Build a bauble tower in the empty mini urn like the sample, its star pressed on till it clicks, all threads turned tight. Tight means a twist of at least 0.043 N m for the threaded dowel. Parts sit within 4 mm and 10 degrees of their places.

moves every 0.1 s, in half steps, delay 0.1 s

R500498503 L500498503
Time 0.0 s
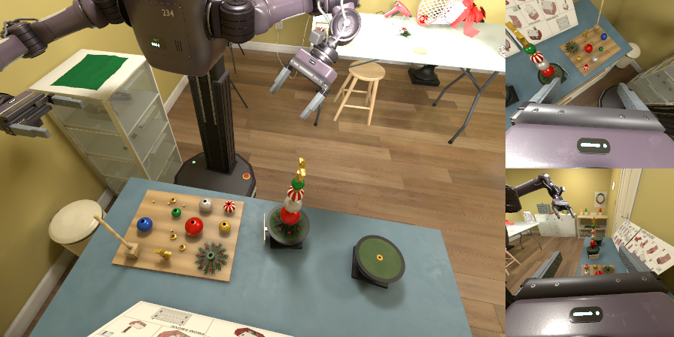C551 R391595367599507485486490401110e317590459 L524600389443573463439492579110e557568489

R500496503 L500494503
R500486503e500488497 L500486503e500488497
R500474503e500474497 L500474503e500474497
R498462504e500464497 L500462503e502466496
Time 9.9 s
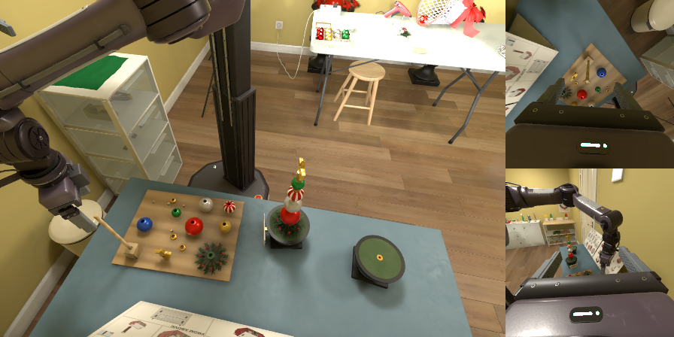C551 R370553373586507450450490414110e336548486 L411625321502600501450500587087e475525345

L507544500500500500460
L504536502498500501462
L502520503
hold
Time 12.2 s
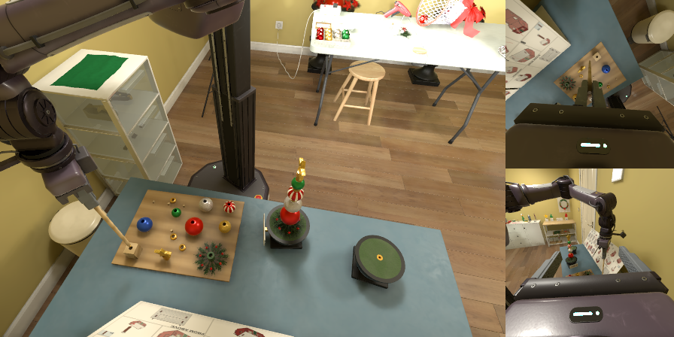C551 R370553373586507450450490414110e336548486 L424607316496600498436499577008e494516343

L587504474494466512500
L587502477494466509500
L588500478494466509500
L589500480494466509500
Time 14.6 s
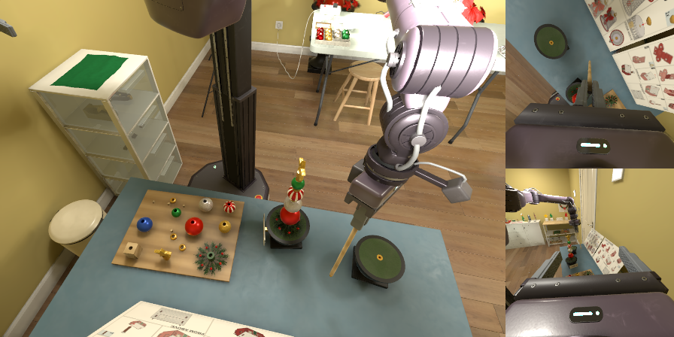C551 R371553372586507450450490414110e336548486 L555606306499599485427489433008e565525389

L602502522513466501500e483466473
L598502523513468501500e480478465
L586502519510472500500e480492462
L572500514507476500500e479500461
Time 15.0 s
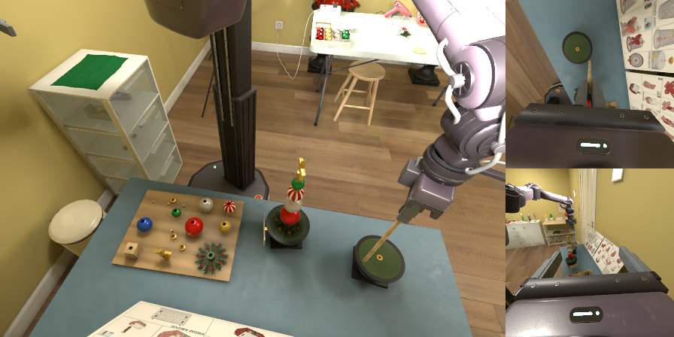C551 R371552372586507450450490414110e336548486 L578607310500600495447496416008e562518384

L552500514507484500500e480502465
L533500511504490499500e486508473
L515498507e493506487
L504498505e495500494
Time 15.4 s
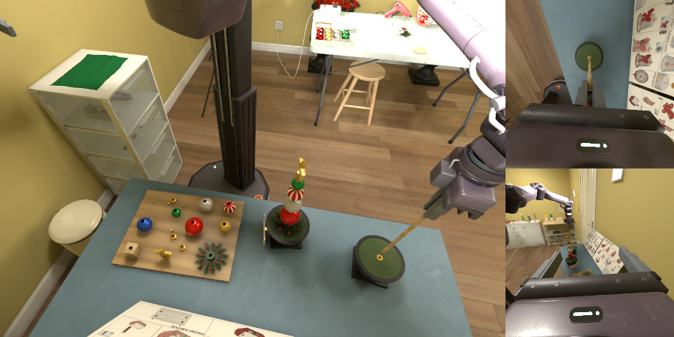C551 R371552372586507450450490414110e336548486 L590608312500600500459500409008e558518378

Le498500497
hold
hold
hold
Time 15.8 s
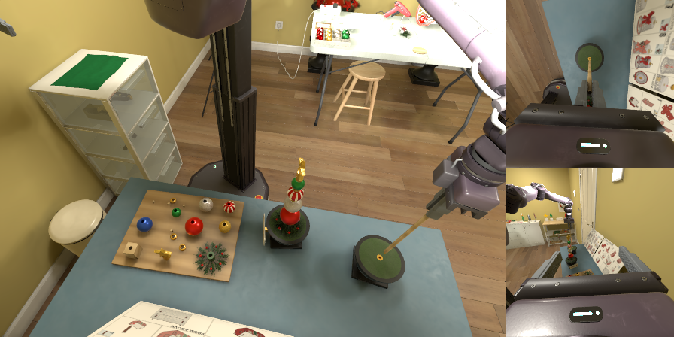C551 R371552373586507450450490414110e336548486 L590607313500600500459500409008e558518378

hold
L496498505
hold
hold
hold
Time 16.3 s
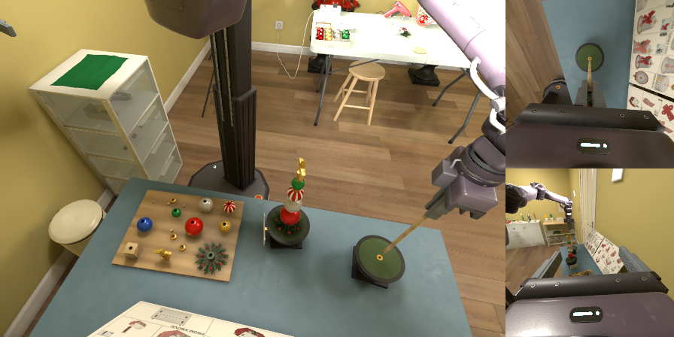C551 R371552372586507450450490414110e336548486 L590608313501600500459500409008e558518378

L498498504
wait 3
L500512503
L501528502
L503532500
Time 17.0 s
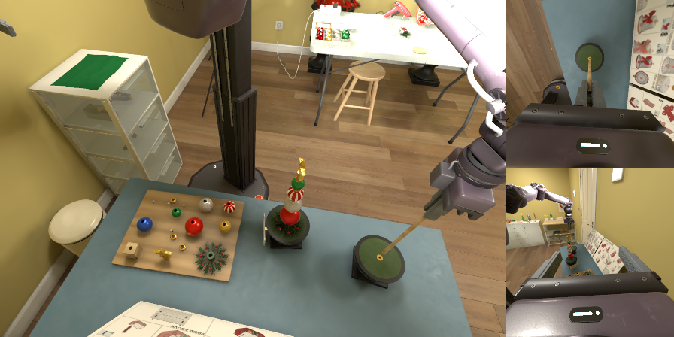C551 R371552373586507450450490414110e336548486 L590610313500600500459500409008e558518378

L503526500
L500520503
L499514506
L499512506
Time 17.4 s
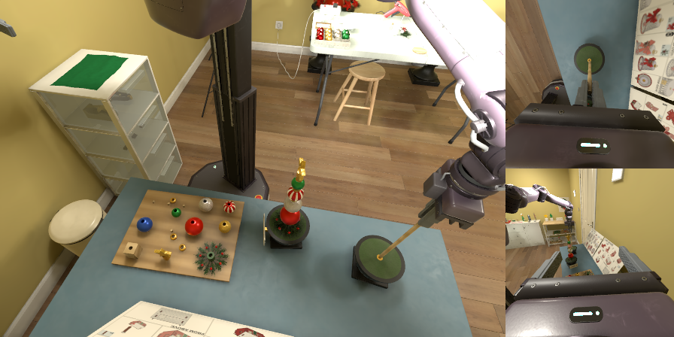C551 R371552372586507450450490414110e336548486 L590616312500600500459501409008e558521376

L501512504
L500512503
hold
L500512500501500502500
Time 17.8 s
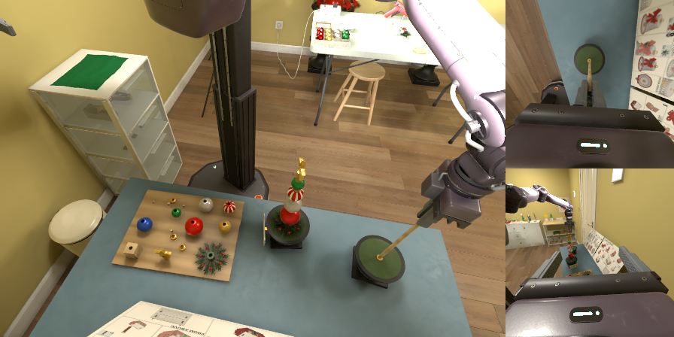C551 R370552373586507450450490414110e336548486 L591616313501600500459500409008e557521376

hold
hold
L498500504
L497492502
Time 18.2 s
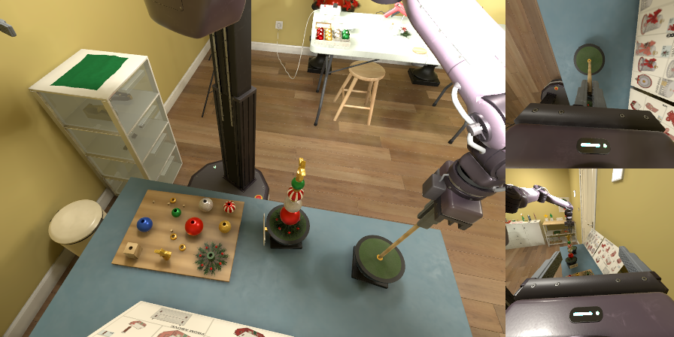C551 R371553373586507450450490414110e336548486 L591617312500600500460500409008e557522375

L497490502
L495492504
L494496505
L496498505
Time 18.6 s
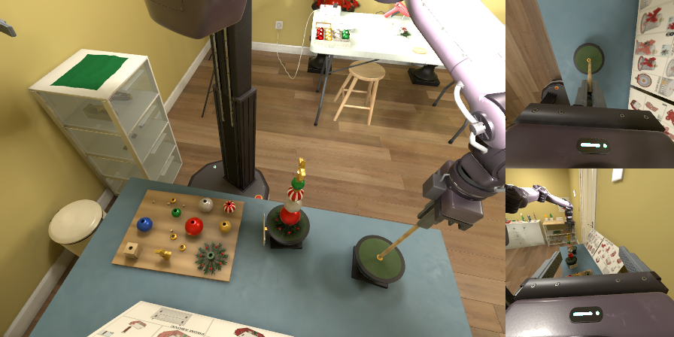C551 R371552372586507450450490414110e336548486 L590616312500600500459500409008e557521376

L501504504
L501508504
L500506503
hold
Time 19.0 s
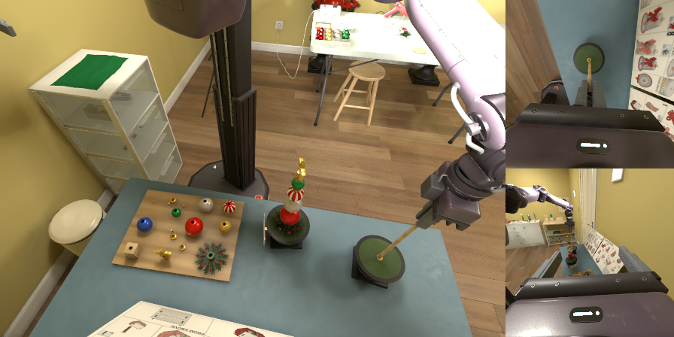C551 R371552373586507450450490414110e336548486 L590617312500600500459500409008e557521376

hold
L500496503
L500490503
L502490503
L502494503
L501498502
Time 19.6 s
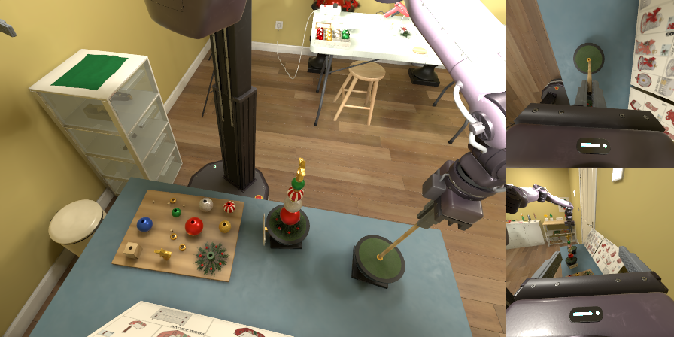C551 R371552372586507450450490414110e336548486 L590616312500600500459500409008e557521375

hold
L500506503
L500510503
L498506504
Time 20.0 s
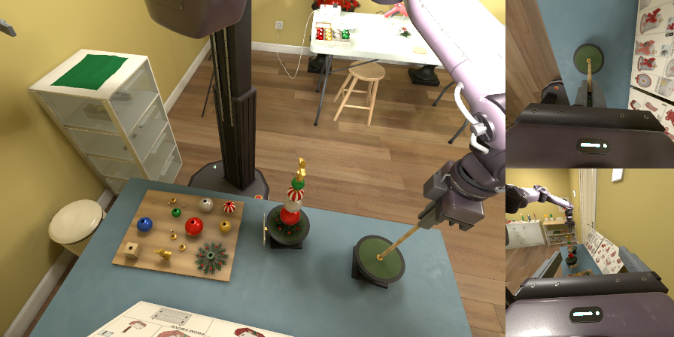C551 R371552372586507450450490414110e336548486 L591616312500600500459500409008e557522375

hold
hold
hold
L500496503
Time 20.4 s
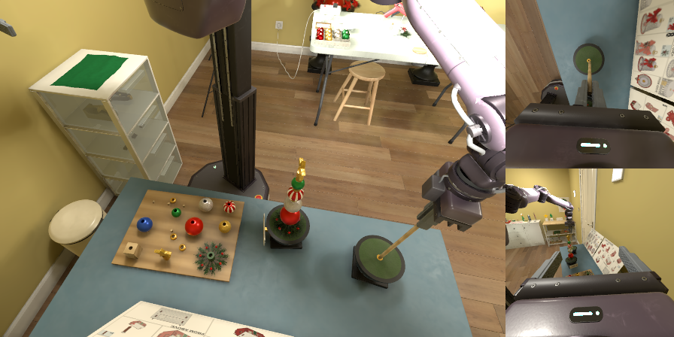C551 R371552373586507450450490414110e336548486 L590617312500600500459500409008e557522375

L500490503
L499490508
L497494512
L495496511
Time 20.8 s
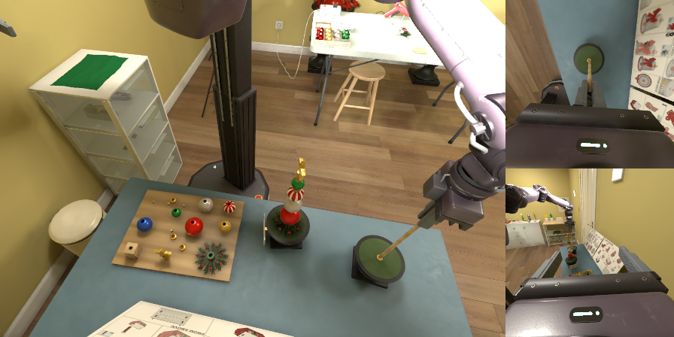C551 R371552372586507450450490414110e336548486 L590616312500600500459500409008e557521375

L499498506
L501506504
L500510503
L500506503
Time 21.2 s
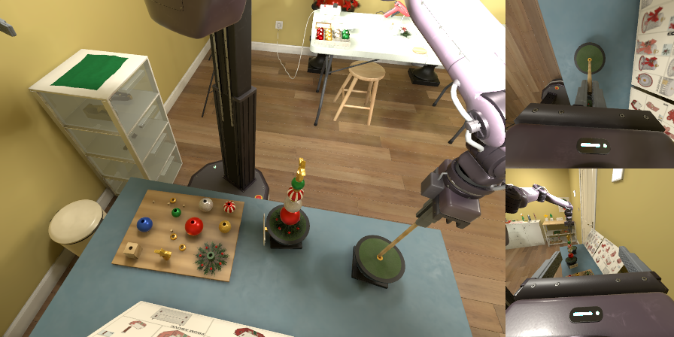C551 R371552373586507450450490414110e336548486 L590617313500600500459500409008e558521376

hold
hold
hold
L500496503
L500490503
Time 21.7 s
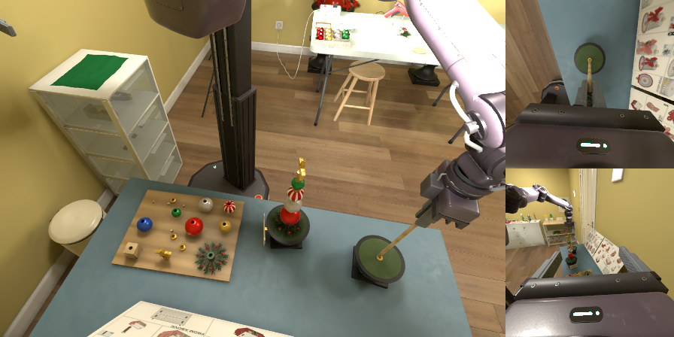C551 R371552373586507450450490414110e336548486 L590617313500600500459500409008e558521376

L503490500
L504494499
L503498500
L501500502
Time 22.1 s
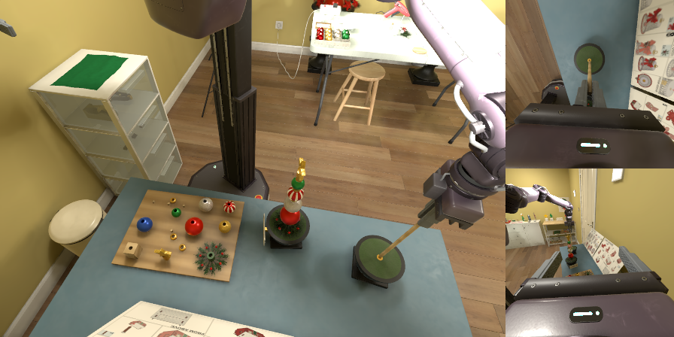C551 R371552372586507450450490414110e336548486 L591616312500600500459500409008e557521375

L500504503
L500508503
hold
L498502504
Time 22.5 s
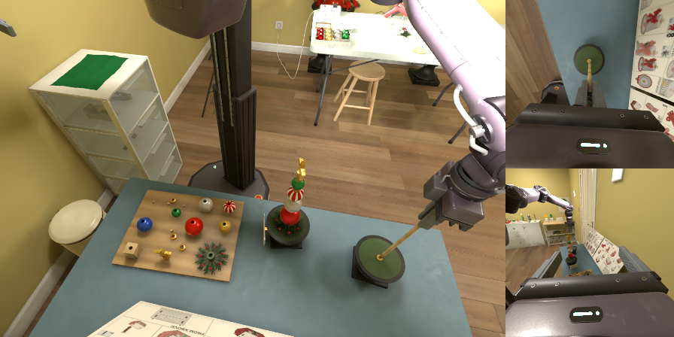C551 R371552372586507450450490414110e336548486 L591617312500600500459500409008e557522375

hold
hold
L500496503
L500490503
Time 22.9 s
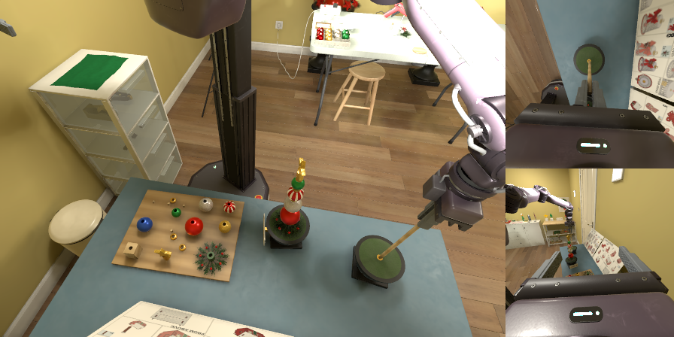C551 R371552373586507450450490414110e336548486 L591617312500600500459500409008e557522375

L499490508
L498494514
hold
L499498506
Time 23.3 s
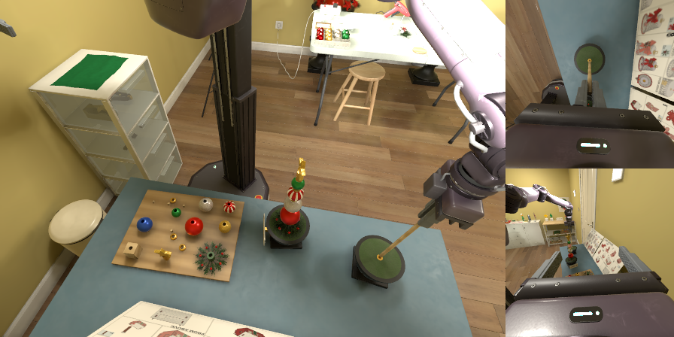C551 R371552372586507450450490414110e336548486 L591616313500600500459500409008e558520376

L498506504
L498510501
L498506501
hold
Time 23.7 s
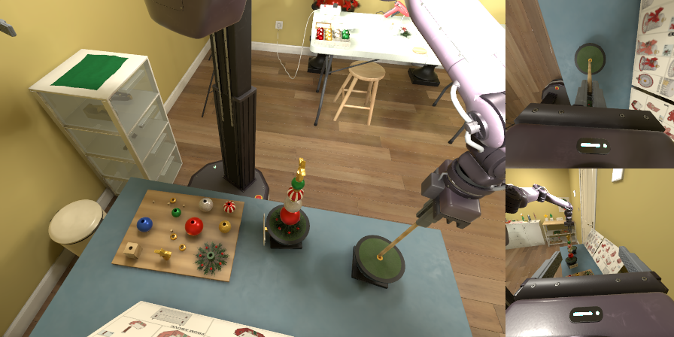C551 R371552372586507450450490414110e336548486 L591617313500600500459500409008e558521376

hold
hold
L500496503
L500490503
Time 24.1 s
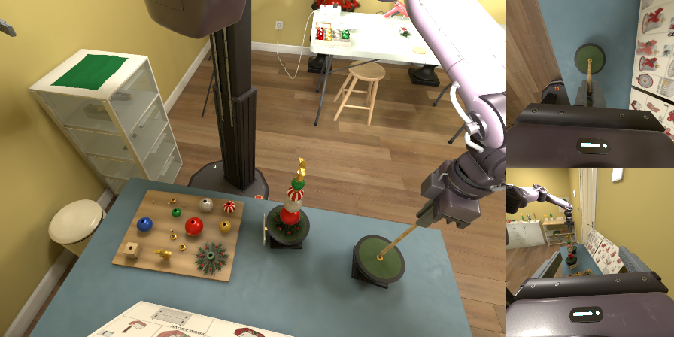C551 R371552373586507450450490414110e336548486 L591617313500600500459500409008e558521376

L502488503
L502492503
L502496503
L500500503
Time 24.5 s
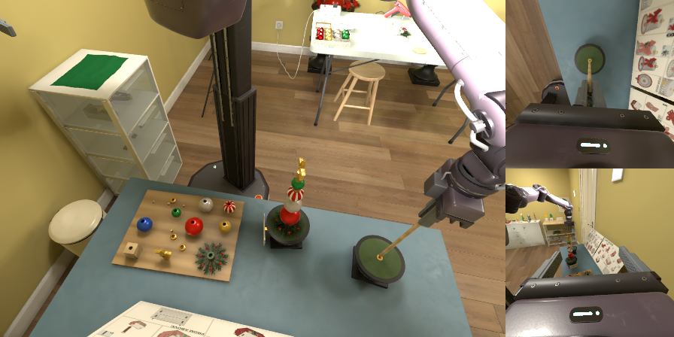C551 R371552372586507450450490414110e336548486 L591616313500600500459500409008e558520376

L500506503
L500510503
L500506503
hold
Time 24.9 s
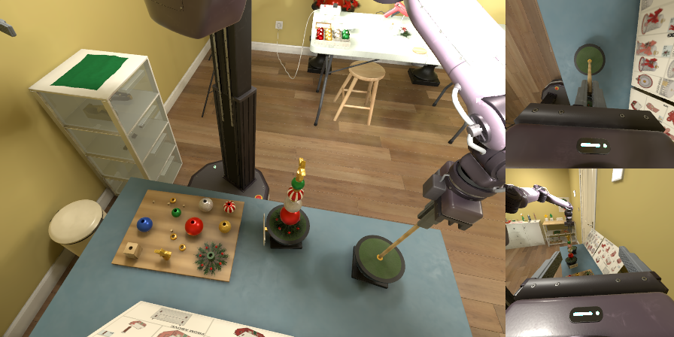C551 R371552372586507450450490414110e336548486 L591617312500600500459500409008e557521375

hold
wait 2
L498502504
L498504504
hold
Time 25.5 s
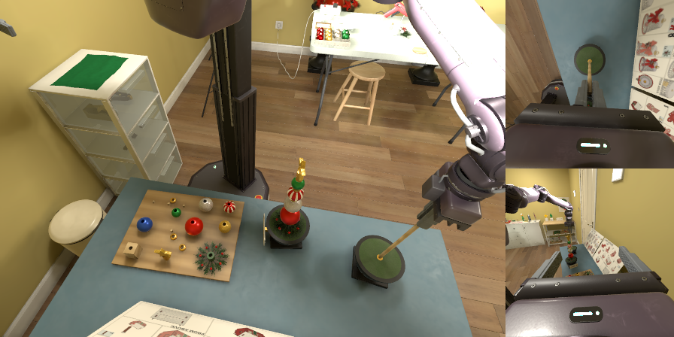C551 R371552372586507450450490414110e336548486 L591618313500600500459500409008e557521375

hold
L502498503
hold
L502498503500508500500
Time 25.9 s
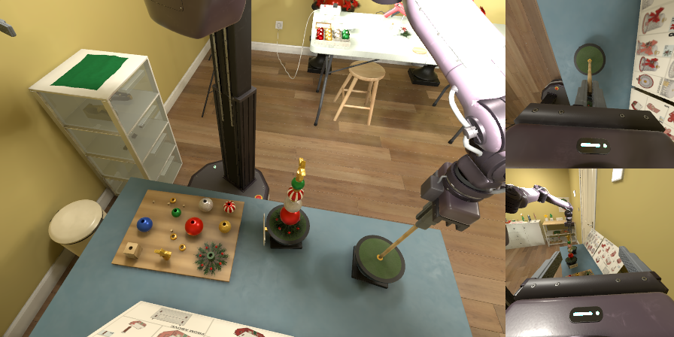C551 R371552373586507450450490414110e336548486 L591618313500600500459500409008e557522375

L501498504499544498500
L501498504499584498500
L501498504500602500500e495498494
L502498503500604500500
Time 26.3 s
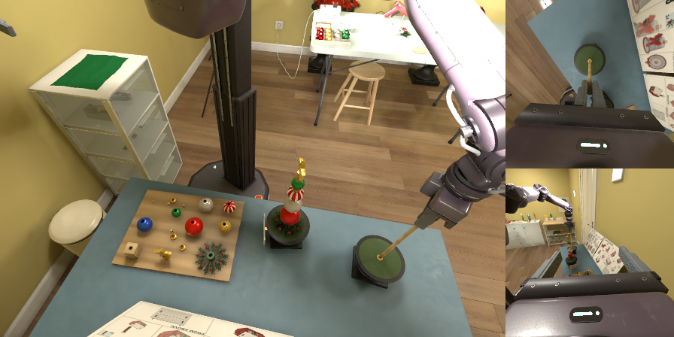C551 R371552372586507450450490414110e336548486 L591618313500600500425500434008e557520375

L502498503499604498500
L501498504499606498500
L501498504500606500500
L501498504500606500500
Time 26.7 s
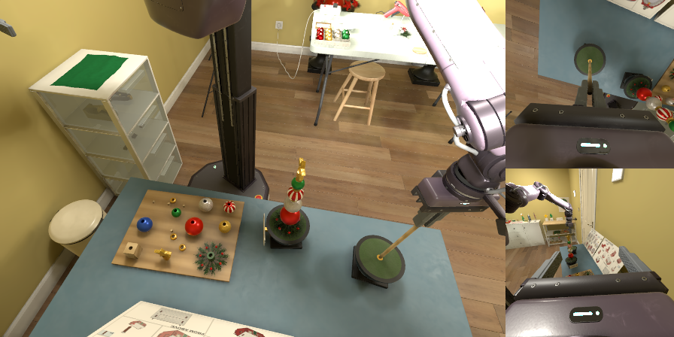C551 R371552372586507450450490414110e336548486 L591618313500600500400500508008e556517374

L502498503499604498500
L502498503499604498500
L501498504499606498500e490490490
L501498504500598500500
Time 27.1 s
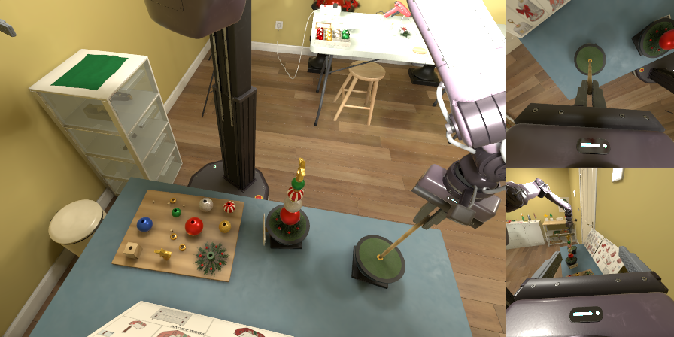C551 R371552372586507450450490414110e336548486 L591618313500600500436500577008e554513373

L502498503500560500500
L502498503499520498500
hold
L501498504500500500500
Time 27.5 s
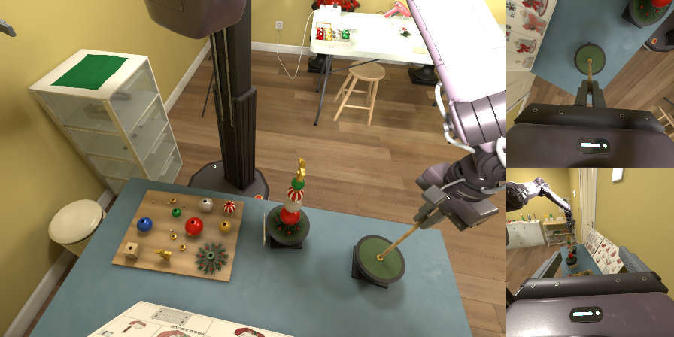C551 R371552372586507450450490414110e336548486 L591618313500600500469500595008e553511372

hold
hold
L500498503499500498510
hold
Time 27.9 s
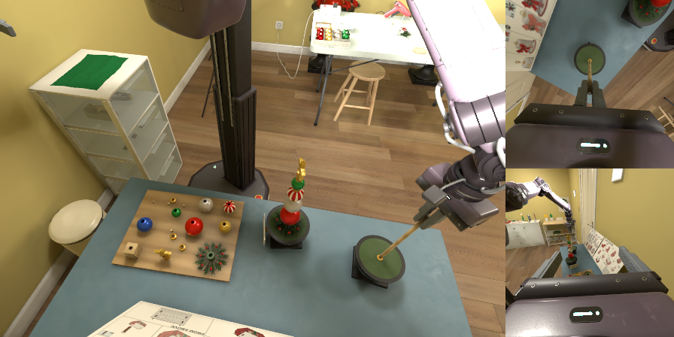C551 R371552372586507450450490414110e336548486 L591618313500600500469500595008e552511372

hold
L502498503
hold
hold
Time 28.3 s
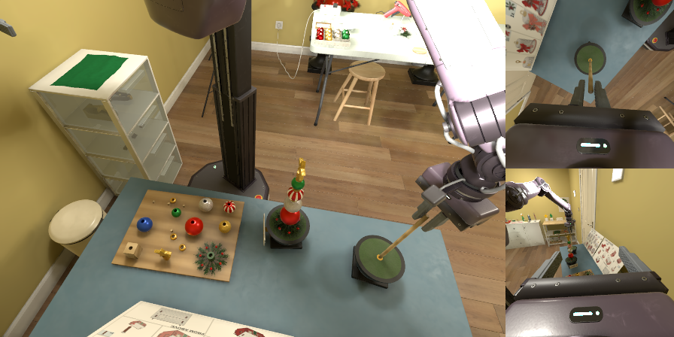C551 R371552372586507450450490414110e336548486 L591618313500600500469500595018e552511372

L498498504500492500500
L498496504500454500500
L498498504500414500500
L501498504500396500500
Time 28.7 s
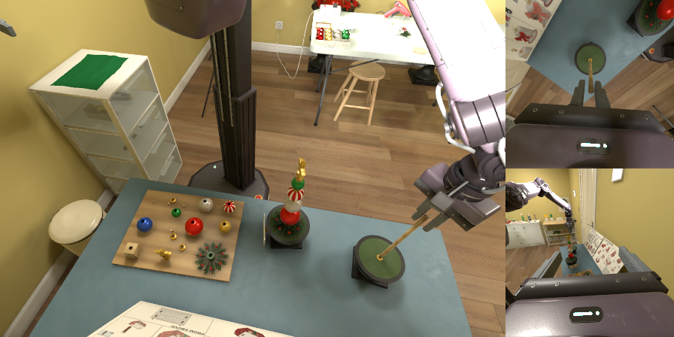C551 R371552372586507450450490414110e336548486 L591618312500600500447500585018e553512372

L501498504500392500500
L500498503500392500500
L498500504500392500500
L499498506500392500500
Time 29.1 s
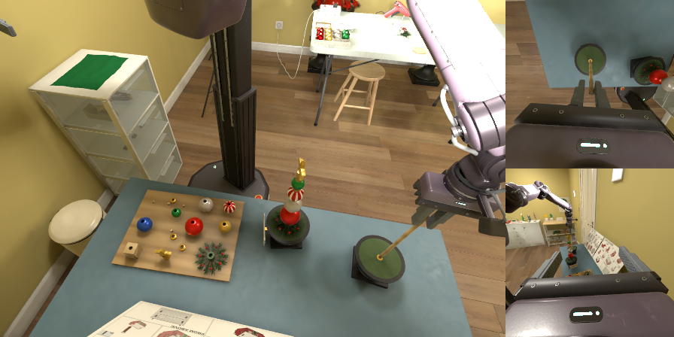C551 R371552372586507450450490414110e336548486 L591618312500600500402500519018e555516374

L499496506500394500500
L501498504500394500500
L498500504500392500500
L500498503500392500500
